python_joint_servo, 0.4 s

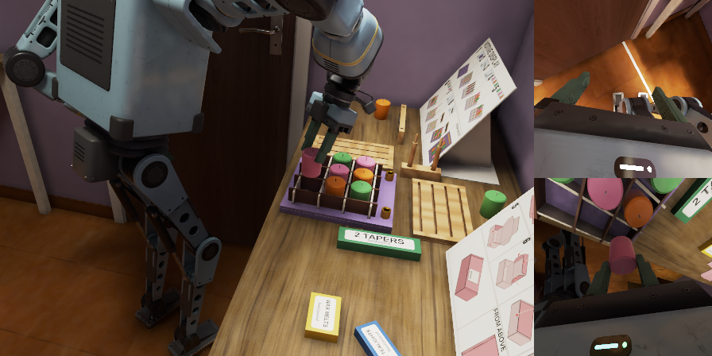R joints 55 117 -79 133 -85 69 31, 106 -481 941, -35 10 -93, -28 -96 0, 45. L joints -36 8 -10 109 0 -25 3, 138 196 638, 52 -16 -84, -18 -98 7, 110. Torso joints 491. Base. Camera -601 -1012 1447, 60 57 -55, 70 -71 3
right.servo_j([0.961, 2.041, -1.385, 2.328, -1.484, 1.208, 0.546])
right.gripper.move(0.045)
left.servo_j([-0.632, 0.140, -0.183, 1.900, -0.008, -0.443, 0.052])
left.gripper.move(0.110)
torso.move(0.491)
base.move(0.000, 0.000, 0.000)

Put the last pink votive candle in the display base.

right.servo_j([0.937, 1.993, -1.417, 2.302, -1.527, 1.167, 0.567])
right.gripper.move(0.035)
